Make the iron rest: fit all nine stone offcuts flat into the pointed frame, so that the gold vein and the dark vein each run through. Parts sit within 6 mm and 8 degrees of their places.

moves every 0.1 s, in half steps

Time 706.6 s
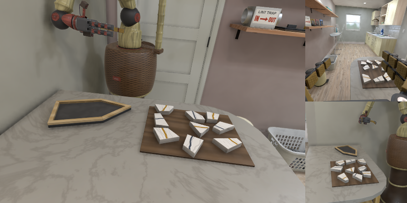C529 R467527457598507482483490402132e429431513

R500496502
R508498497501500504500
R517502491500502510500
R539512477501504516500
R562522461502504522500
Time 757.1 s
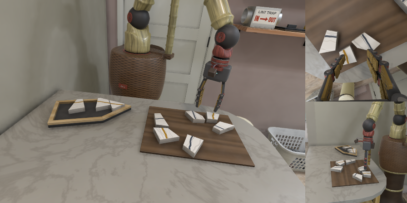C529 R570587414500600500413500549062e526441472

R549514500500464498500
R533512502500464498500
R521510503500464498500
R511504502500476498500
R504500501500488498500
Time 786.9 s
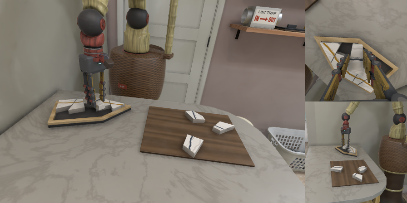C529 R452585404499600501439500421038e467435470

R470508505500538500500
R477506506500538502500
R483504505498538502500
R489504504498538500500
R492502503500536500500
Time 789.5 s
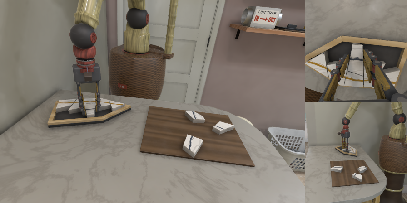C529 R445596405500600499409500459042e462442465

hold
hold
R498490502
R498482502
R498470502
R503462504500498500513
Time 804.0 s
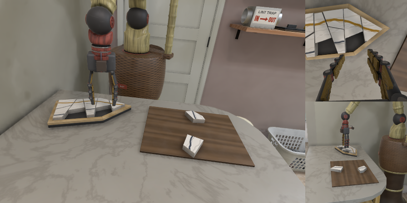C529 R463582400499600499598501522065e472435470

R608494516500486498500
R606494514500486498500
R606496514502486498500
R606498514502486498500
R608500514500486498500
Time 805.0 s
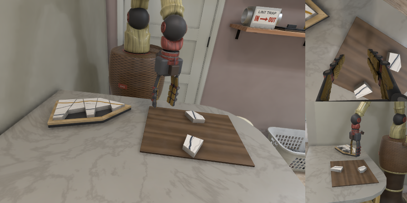C529 R519583407499600499589502545065e500435473

R608510514500486498500
R606512514499486496500
R596514514499486496500
R585514512500486498500
R568514509500486498500
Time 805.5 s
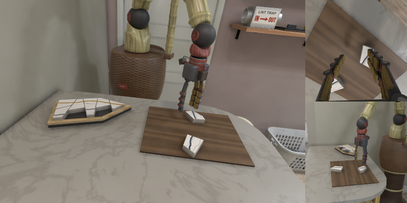C529 R548588410499600499582501558065e514439472

R552512507500486498500
R536510506500486498500
R523506504500486498500
R513504504500490498500
R505502503500494498500
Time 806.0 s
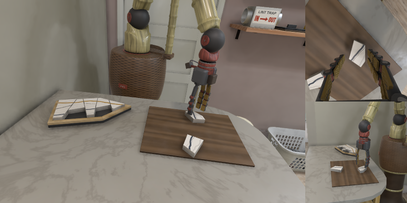C529 R556591411500600499575501566065e520443471

hold
hold
hold
R501496504
hold
hold
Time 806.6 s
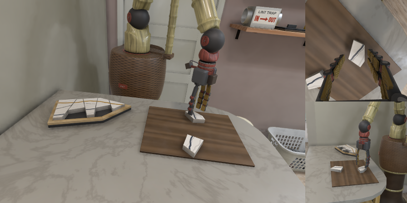C529 R556591411500600499574500567065e520443471

R499496504
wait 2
R498496502
R498498502
R500506502
R502514502502500500500
R500514502
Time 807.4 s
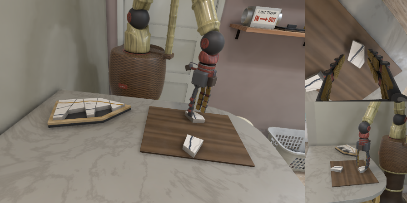C529 R556593411500600500574500567065e521444470

R500510500
R498510502
R499508504
hold
hold
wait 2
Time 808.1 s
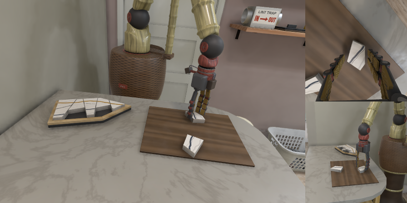C529 R557596411500600500574500567065e521446469

hold
R496498503
hold
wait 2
R500498502498500500500
R500500502498502500482
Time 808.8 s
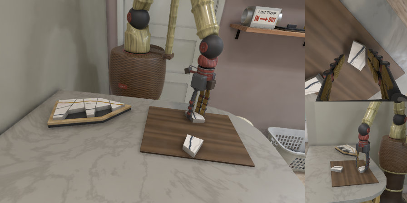C529 R556596411500600500574500567065e521446469

hold
hold
hold
hold
hold
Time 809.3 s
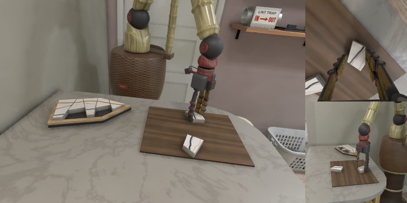C529 R556596411500600499575500566052e521446469

hold
hold
R498496502500498500493
R498496502500498500504
hold
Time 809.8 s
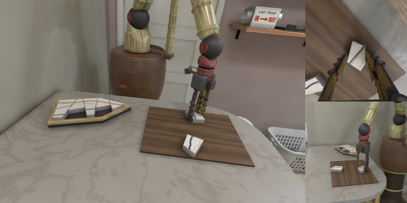C529 R556596411500600499574500567051e521446469

hold
hold
hold
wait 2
R500488502
R500478502
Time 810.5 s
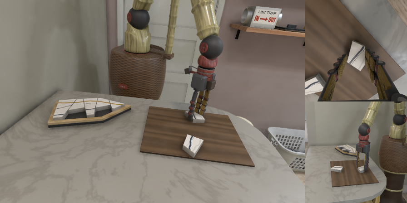C529 R556596411500600499574500567051e521446469

R498464502
R495454505500502500500
R482454503500510500500
R464464500500520500500
R435470499500528500500
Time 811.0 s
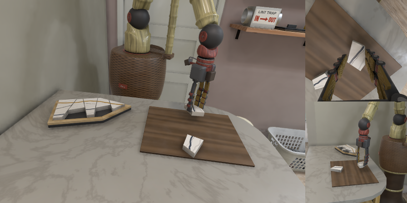C529 R553587411500600499579500561051e517440473

R410470497500532500500
R398474499500534500500
R396478499500536502500
R398484499500536502500
R398488499500536502500
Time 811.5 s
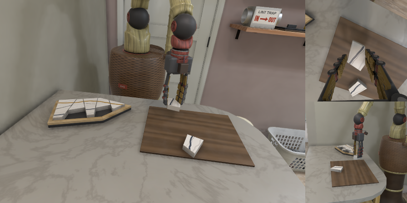C529 R529582410501600499593500536051e503433476

R396492499500536502500
R396492497500534502500
R396494499500534502500
R396496499498536502500
R396500499498536502500
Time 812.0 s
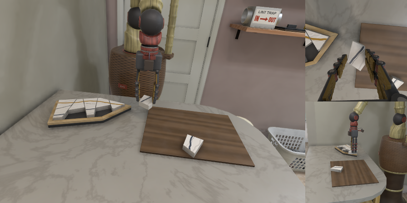C529 R499581409501600499600499500051e489431476

R394502498500536502500
R396504497500534502500
R398506497500534502500
R405508500500536502500
R415510500500536502500
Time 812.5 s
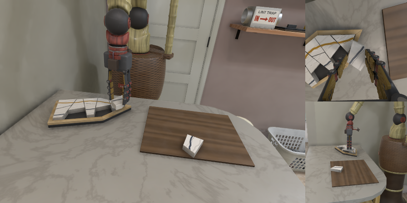C529 R471583408501600500594499467051e476432474

R431512500498534502500
R445512499498534502500
R462510500500536502500
R476508500500534502500
R486504500500524502500
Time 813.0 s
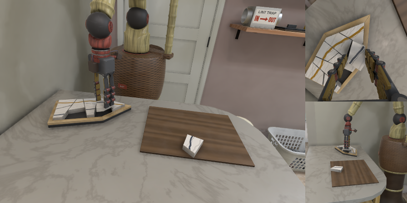C529 R458587407500600500579500438051e470435472

R492500503500512500500
hold
R498496502498500500500
hold
hold
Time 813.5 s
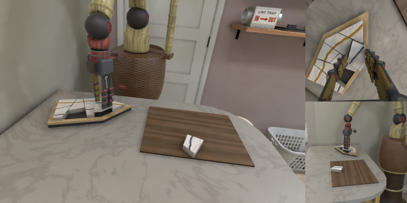C529 R457587407499600499575500434051e469436471

R498502502
R496508503500498498500
R494512503
R496512503
R499512504500500502500
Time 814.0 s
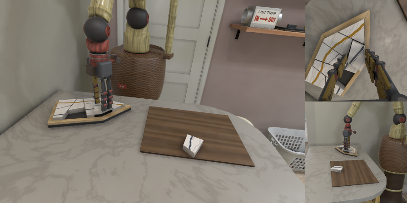C529 R456590407500600499576499435051e469437470

R501510504501500504500
R502508502503500506500
R502508500505500505500
R500506500505500505500
R498504500503500504510
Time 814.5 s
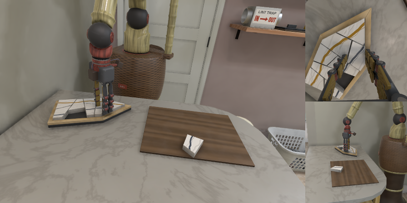C529 R457594407495600503576505435051e470440466

R500500502500500502505
R501500504
hold
R499500504
hold
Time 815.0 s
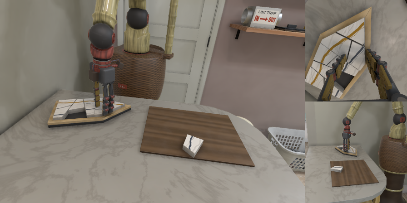C529 R457594407494600504576507435056e471440466

hold
hold
R500492502500500498500
R500484502
R498470502497500496500
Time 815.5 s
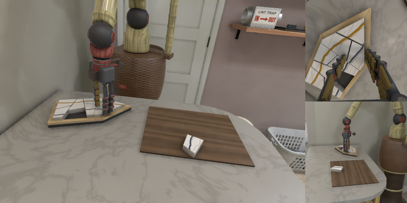C529 R457593407495600504576506435056e470440466

R501460504497500496512
R512462498497500496500
R527472489
R553474477500498498500
R577474465
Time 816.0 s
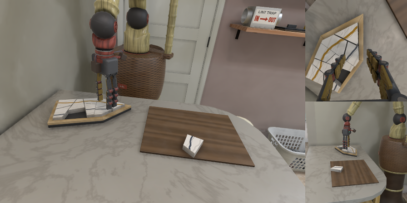C529 R463585404498600502576503435064e473436470

R588476459498498500500
R591482462500496498500
R589488462
R589492460498498498500
R590494458498498498500
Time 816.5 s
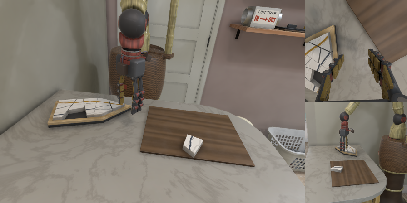C529 R488581392497600501578503437068e485438466

R591498460
R591500460497496496500
R589502460
R589504462
R589506462500498498500
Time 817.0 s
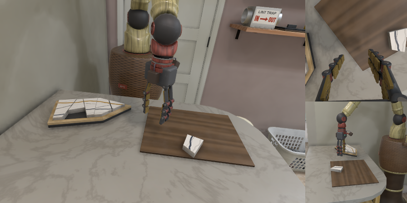C529 R510582382498600501579502439068e498444459

R589510461498496498500
R587514461497496496500
R581516464
R572518469498498498500
R559518476498498498500
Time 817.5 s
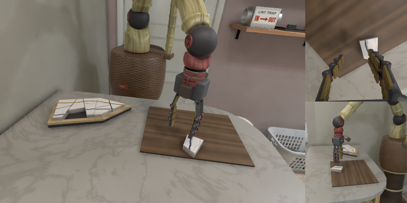C529 R536587370499600500581501441068e509455451

R544516482497496496500
R529512489
R519508493498498498500
R510504496
R504502501
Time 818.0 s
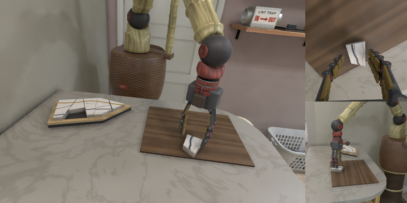C529 R544591366500600500582500443068e514461448

hold
hold
hold
R498502502
R498510502500498498500
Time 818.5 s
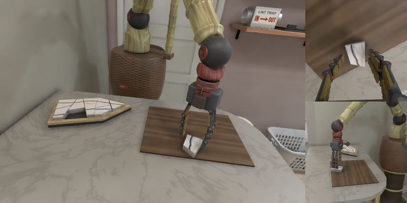C529 R544592366500600499582499443068e514462448

R499512504
R498510502500500500500
R498508502
R499508504
hold
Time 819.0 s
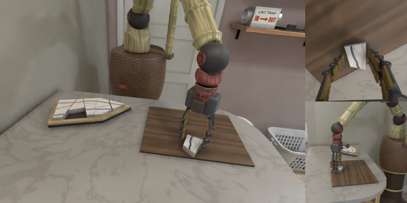C529 R544596367501600500582499443068e514464447

R500498502
R500496502
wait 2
R498496502
R498498502500500500482
hold
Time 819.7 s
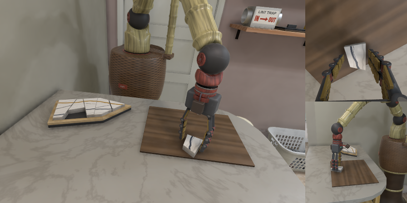C529 R544596366501600499582499443068e514464447

hold
R499496504
R499496504
hold
hold
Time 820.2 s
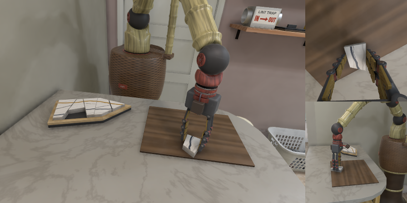C529 R544596367501600499582499443055e514464447

hold
R498496502500500500494
hold
hold
hold
hold
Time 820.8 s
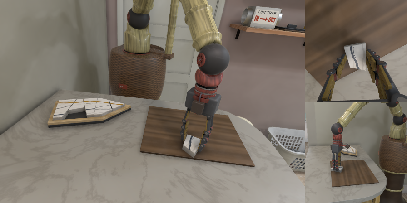C529 R544596366501600499582499443055e514464447

hold
R499488504
R499478504
R500462502
R496452503498502500500
R481454507498504500500
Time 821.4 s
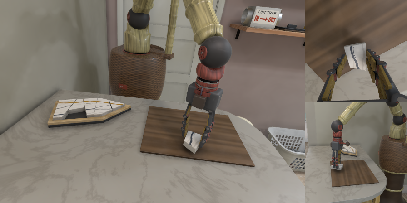C529 R544590366500600499582499443055e513460449

R462464515500508502500
R433470522502512502500
R409472528500514500500
R396474532500516500500
R394478534500516500500
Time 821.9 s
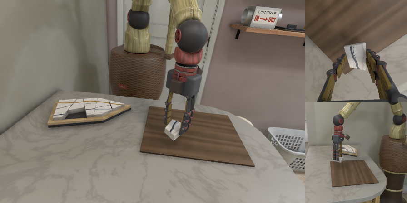C529 R525583372500600499575499434055e503450454

R396482532500516502500
R398486532500516502500
R398488530502514502500
R396492532502514502500
R394492532500516500500
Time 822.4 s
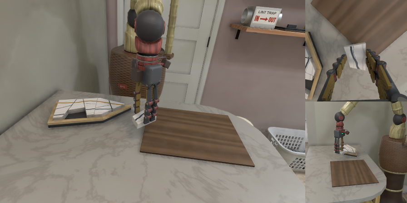C529 R497581380500600499565499424055e489442460

R394494532500516500500
R394494534500516502500
R396498532500514502500
R398500532500514502500
R396500532500516502500
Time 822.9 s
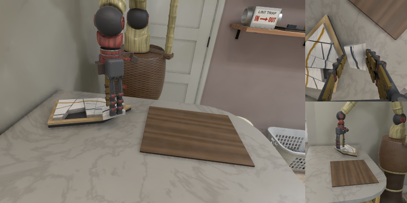C529 R468581388500600499554499416055e475439464

R396504532500516502500
R398506532500516502500
R405508528500514502500
R417510526500514500500
R433510522500516500500
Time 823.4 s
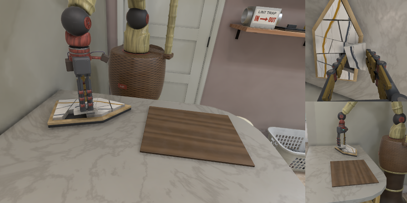C529 R442584396500600499541499409055e462439467

R448508517500516502500
R464506512500516502500
R475506508500514502500
R485504507500510502500
R492500503
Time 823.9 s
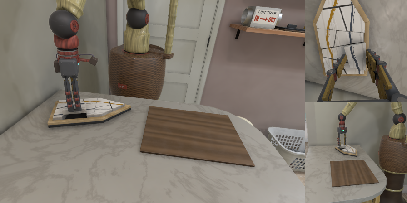C529 R433587399499600500528500404055e457441467

hold
Re491492483
Re491492483
hold
hold
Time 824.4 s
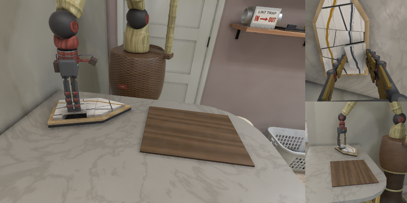C529 R433587398499600500528500404055e457440465

R499502504498502498500
R497508505497502496500
R497512505
R498512502
R501512504502500502500
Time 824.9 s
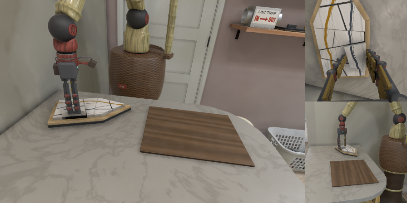C529 R432590399501600499527499404055e456442464

R501510504
R500508500504500501500
R500508500509500503500
R500506500509500503500
R500504500504500501510
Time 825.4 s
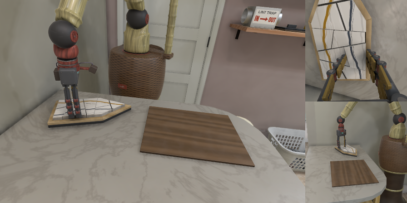C529 R433594398498600505527505404055e456445460

R498502502502498500505
hold
hold
hold
hold
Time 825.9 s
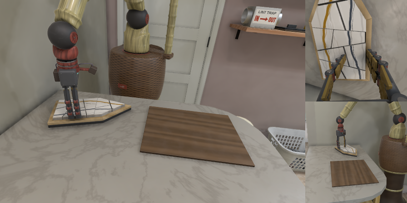C529 R433594398498600506528507404060e456446459

hold
hold
R500492502498500500500
R500484502
R498470502496502499500
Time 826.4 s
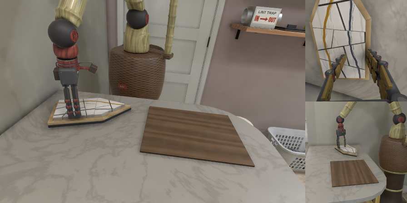C529 R433592398498600506528506404060e456445460

R499460504493502497540
R499462506487500496540
R501468508481500495540
R504460511474500492540
R507448515470500491540
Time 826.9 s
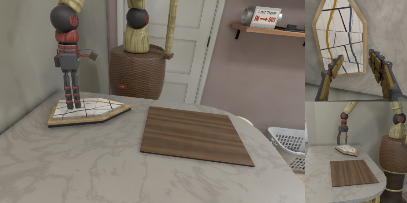C529 R433582399503599488527488405076e457436470

R507440519468500489540
R507440519468500489540
R507440517466500490540
R507442517468500489535
R507450517468500489500
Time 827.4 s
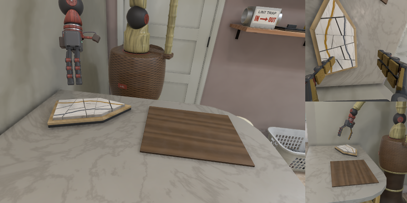C529 R435567404511590459525457413119e460426492

R504458513468500491500
R504470510466500492500
R503478508468498491500
R501488504477500494500
R500492502487500496500
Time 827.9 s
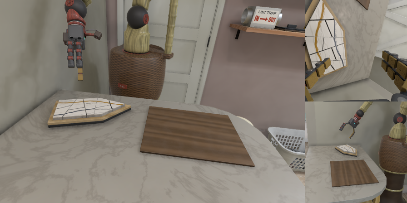C529 R436561406517576437521435427132e464431508

R500496502
hold
hold
hold
hold
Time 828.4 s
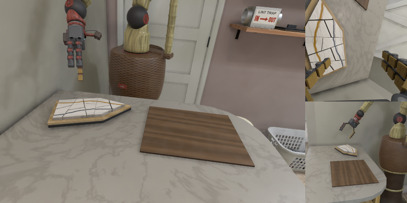C529 R436561406517575437521434428132e464432508

hold
hold
R500498502
hold
R501498504
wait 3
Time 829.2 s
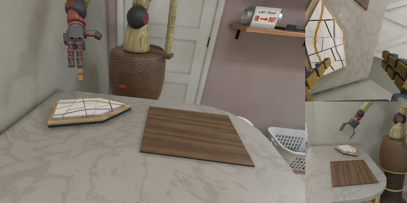C529 R436561406517575437521434428132e464432509

hold
hold
R500496502
hold
hold
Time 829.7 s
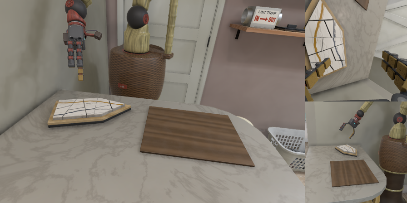C529 R437561406517575437521434428132e464432508

done
